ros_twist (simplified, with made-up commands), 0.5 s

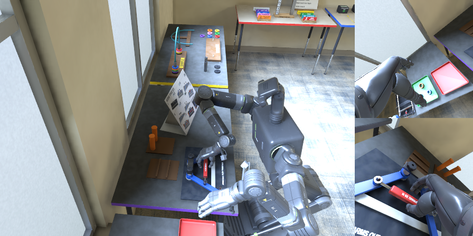R 386 -22 67, 0 0 -100, 98 -21 0, 36, tips 15 21 125, 23 72 126, 6 72 125, -10 40 58, -22 42 53. L 451 460 372, 0 0 -100, -98 21 0, 96, tips 15 12 123, 21 -106 124, 4 -106 125, -13 -107 122, -28 -104 102. Base. Camera 664 1043 1313, -8 -77 -63, -99 10 0

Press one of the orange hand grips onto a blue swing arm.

right_twist: {linear: {x: 0.097, y: -0.107, z: 0.105}, angular: {x: 0.00, y: 0.00, z: 0.07}}
right_gripper: {position: 0.048}
right_thumb: {thumb_x: 0.000, thumb_y: -0.002, thumb_z: 0.000}
right_index: {index_x: 0.000, index_y: 0.004, index_z: 0.000}
right_middle: {middle_x: 0.000, middle_y: 0.004, middle_z: 0.000}
right_ring: {ring_x: 0.000, ring_y: 0.000, ring_z: 0.006}
right_little: {little_x: 0.001, little_y: -0.004, little_z: 0.009}
left_twist: {linear: {x: 0.000, y: 0.000, z: 0.000}, angular: {x: 0.00, y: 0.00, z: 0.00}}
left_gripper: {position: 0.096}
left_thumb: {thumb_x: 0.000, thumb_y: 0.000, thumb_z: 0.000}
left_index: {index_x: 0.000, index_y: 0.000, index_z: 0.000}
left_middle: {middle_x: 0.000, middle_y: 0.000, middle_z: 0.000}
left_ring: {ring_x: 0.000, ring_y: 0.000, ring_z: 0.000}
left_little: {little_x: 0.000, little_y: 0.000, little_z: 0.000}
cmd_vel: {linear: {x: 0.000, y: 0.000}, angular: {z: 0.000}}
